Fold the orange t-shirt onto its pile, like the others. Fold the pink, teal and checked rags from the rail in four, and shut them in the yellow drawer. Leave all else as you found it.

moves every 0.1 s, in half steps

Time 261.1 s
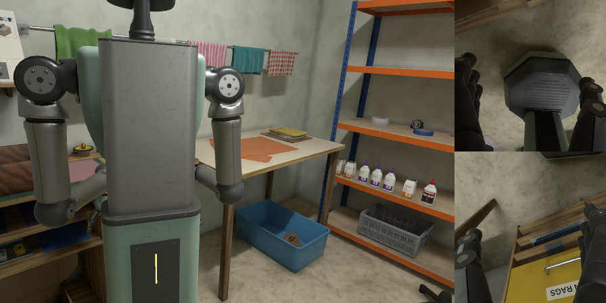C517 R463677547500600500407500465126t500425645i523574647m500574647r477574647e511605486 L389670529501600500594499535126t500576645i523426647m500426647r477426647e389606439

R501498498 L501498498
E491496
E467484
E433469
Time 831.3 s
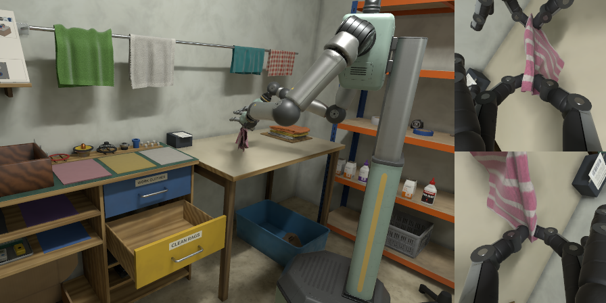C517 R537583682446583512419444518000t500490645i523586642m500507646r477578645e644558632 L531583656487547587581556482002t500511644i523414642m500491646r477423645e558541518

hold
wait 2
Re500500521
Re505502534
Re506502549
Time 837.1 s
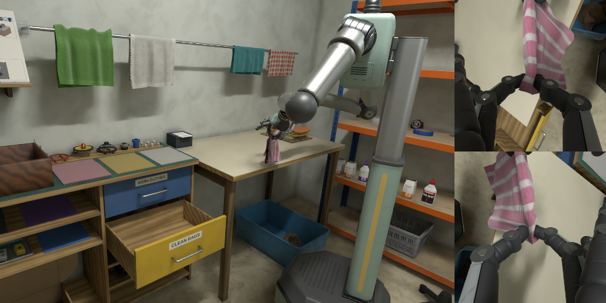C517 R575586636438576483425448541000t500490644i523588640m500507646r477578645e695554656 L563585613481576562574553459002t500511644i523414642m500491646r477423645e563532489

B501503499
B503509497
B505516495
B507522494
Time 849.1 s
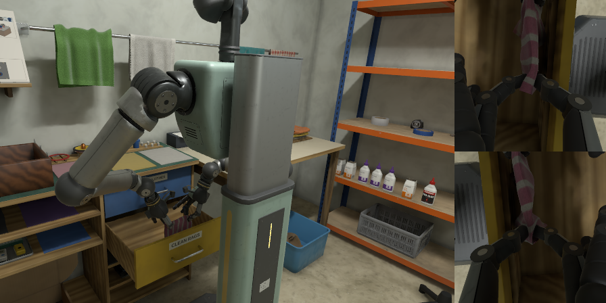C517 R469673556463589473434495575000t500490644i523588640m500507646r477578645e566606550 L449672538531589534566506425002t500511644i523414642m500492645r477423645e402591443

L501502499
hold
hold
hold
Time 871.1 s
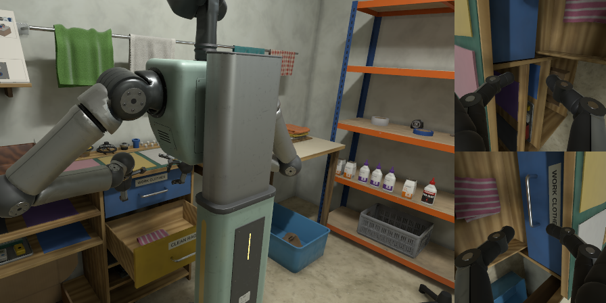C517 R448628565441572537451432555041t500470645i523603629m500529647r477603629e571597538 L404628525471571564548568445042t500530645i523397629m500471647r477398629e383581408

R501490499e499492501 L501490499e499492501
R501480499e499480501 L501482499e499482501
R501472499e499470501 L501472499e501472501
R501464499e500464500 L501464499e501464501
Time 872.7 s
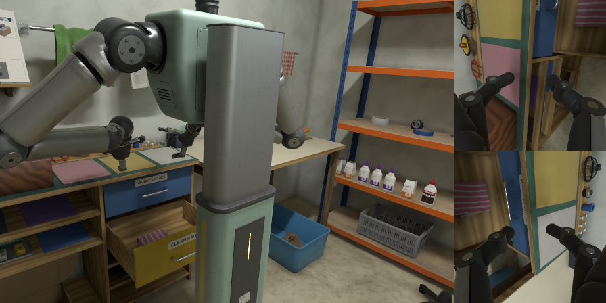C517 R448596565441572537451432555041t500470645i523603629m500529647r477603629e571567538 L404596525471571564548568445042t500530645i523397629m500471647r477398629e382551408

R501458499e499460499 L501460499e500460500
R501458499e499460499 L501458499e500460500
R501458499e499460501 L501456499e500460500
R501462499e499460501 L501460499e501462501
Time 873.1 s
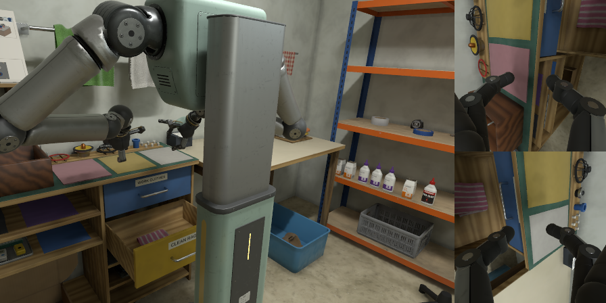C517 R448587565441572537451432555041t500470645i523603629m500529647r477603629e571558538 L403588525471571564548568445042t500530645i523397629m500471647r477398629e382542408

R501460499e497460500 L503460500e500460503
R501458499e499460499 L503458500e500458503
R501458499e499458499 L501458499e500458500
R501458499e500458500 L501458499e500460500
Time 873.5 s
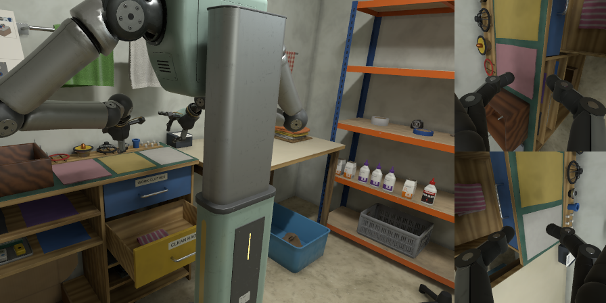C517 R448579565441572537451432555041t500470645i523603629m500529647r477603629e571549538 L403579525471571564548568445042t500530645i523397629m500471647r477398629e382533408

R501456499e499458501 L501458499e500458500
R503456500e499460501 L504458498e500460500
R503458500e499460499 L501458499e500460500
R501460499e499460499 L501460499e500460500
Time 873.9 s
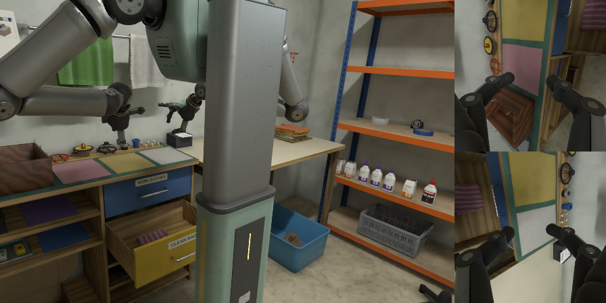C517 R448570565441572537451432555041t500470645i523603629m500529647r477603629e571540538 L403570525471571564548568445042t500530645i523397629m500471647r477398629e382524408

R501464499e499458499 L501462499e501460501
R501472499e501460499 L503472497e503464503
R501480499e500472500 L503480500e501474501
R503490497e500490500 L503490500e501490501
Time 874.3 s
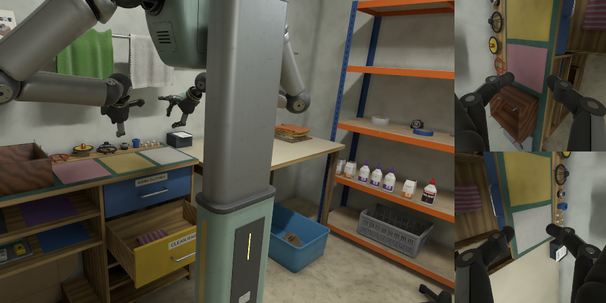C517 R448564565441572537451432555041t500470645i523603629m500529647r477603629e571532538 L403564525471571564548569445042t500530645i523397629m500471647r477398629e382517408

R501496499
hold
hold
hold
hold
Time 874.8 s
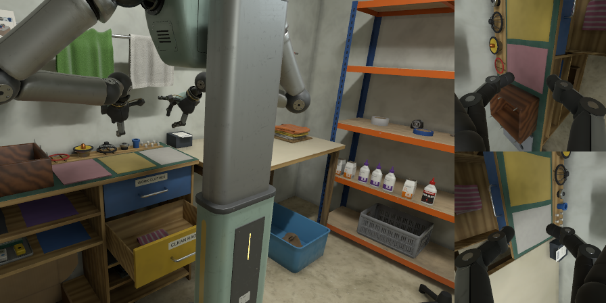C517 R448563565441572537451432555041t500470645i523603629m500529647r477603629e571532538 L403564525471571564548568445042t500530645i523397629m500471647r477398629e382517408

B499497500
B499492500
B498486500
B497481500
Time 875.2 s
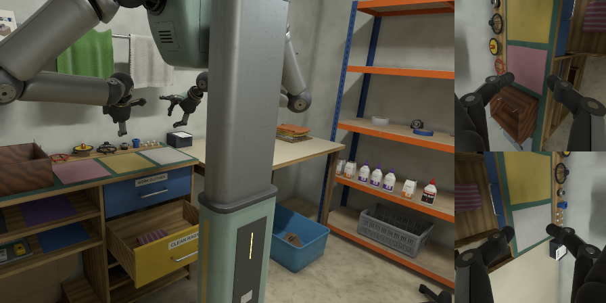C517 R449563565441572537451432554041t500470645i523603629m500529647r477603629e573532540 L405564526471571564548568445042t500530645i523397629m500471647r477398629e385517410

B496475500
L506498500 B496470500
B496466500
B495462500
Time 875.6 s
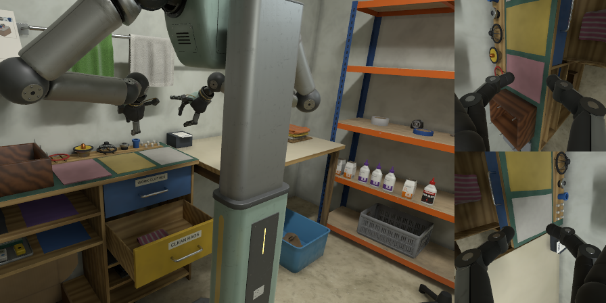C517 R461563573441572537451432555041t500470645i523603629m500529647r477603629e584532546 L416564534471571564548568445042t500530645i523397629m500471647r477398629e395517417

B494457501
B493453501
B493450500
B492446500
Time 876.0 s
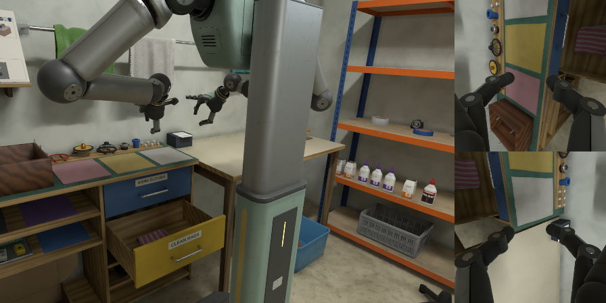C517 R477563584441572537451432554041t500470645i523603629m500529647r477603629e601532558 L433564545471571564548568445042t500530645i523397629m500471647r477398629e412516428

B491442500
B491439500
B491436500
B491433501
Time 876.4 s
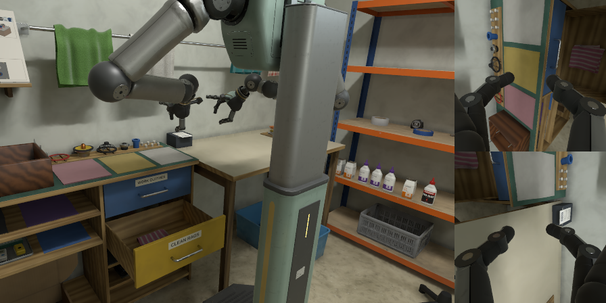C517 R500563599441572537451432554041t500470645i523603629m500529647r477603629e623532573 L455564559471571564548568445042t500530645i523397629m500471647r477398629e435516443

B490432501
B490429500
B489427500
B489427500
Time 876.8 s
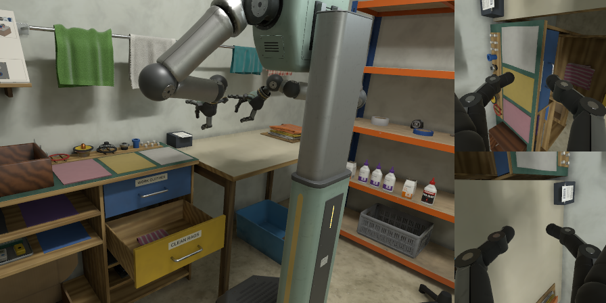C517 R525563616441572537451432554041t500470645i523603629m500529647r477603629e648532590 L481564576471571564548568445042t500530645i523397629m500471647r477398629e461516459

B489427500
B490426500
B490427501
B490426501
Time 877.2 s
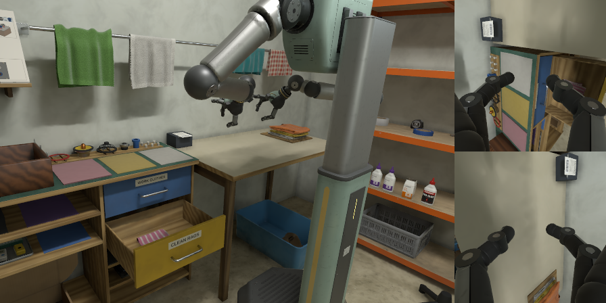C517 R549563632440572536451432554041t500470645i523603629m500529647r477603629e675532608 L505564592471571563548569445042t500530645i523397629m500471647r477398629e488516477

R501498499 B489427500
B490429500
B490430500
B490433501
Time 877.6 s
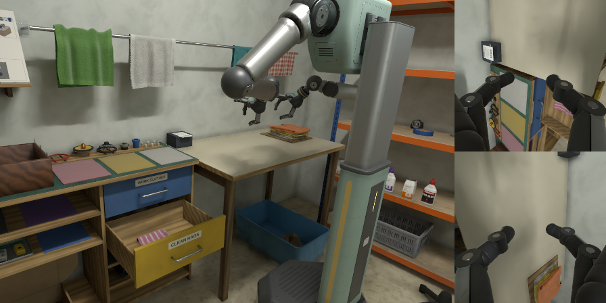C517 R579563652440572536451432554041t500470645i523603629m500529647r477603629e702532625 L535564612470571563548569445042t500530645i523397629m500471647r477398629e514516495

B490435501
B491437500
B492440500
B492443500
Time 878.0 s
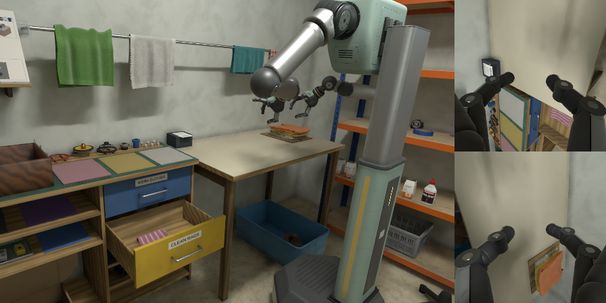C517 R599563665440572536451432554041t500470645i523603629m500529647r477603629e725532641 L555564626470571563548568445042t500530645i523397629m500471647r477398629e538516510

B492447500
B493450500
B494455501
B494459501
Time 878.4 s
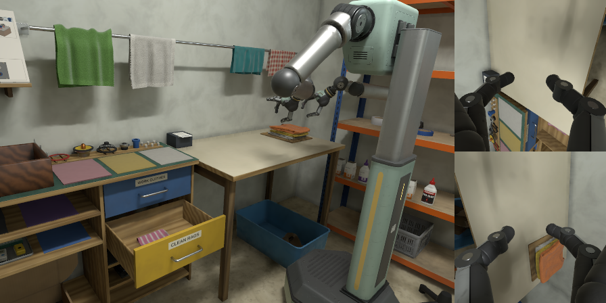C517 R619563678440572536451432554041t500470645i523603629m500529647r477603629e743532653 L575564639470571563548569445042t500530645i523397629m500471647r477398629e556516522

B494463500
B495468500
B496473500
B497478500
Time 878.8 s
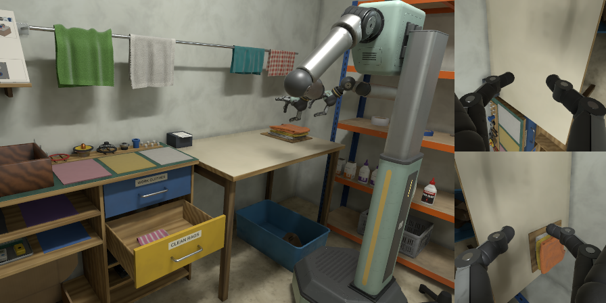C517 R633563687440572536451432554041t500470645i523603629m500529647r477603629e755532661 L589564648470571563548569445042t500530645i523397629m500471647r477398629e568516530

B498483500
B499487500
B499493500
hold
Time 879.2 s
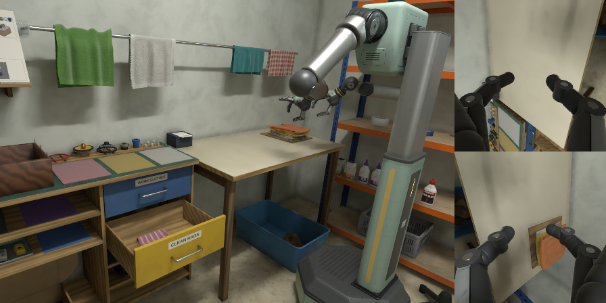C517 R637563691440572536451432554041t500470645i523603629m500529647r477603629e760532665 L593564651470571563548568445042t500530645i523397629m500471647r477398629e573516534

hold
hold
hold
hold
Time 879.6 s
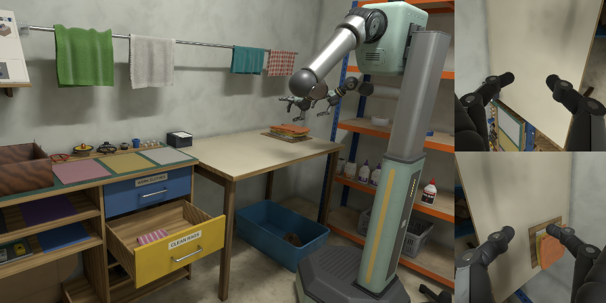C517 R637563690440572536451432554041t500470645i523603629m500529647r477603629e760532665 L593564651470571563548568446042t500530645i523397629m500471647r477398629e573516533

hold
R491486516503502503500 L491486516503498503500
R478474531509502505500 L478472534506498508500
R464462546512504508500 L464460549508496512500
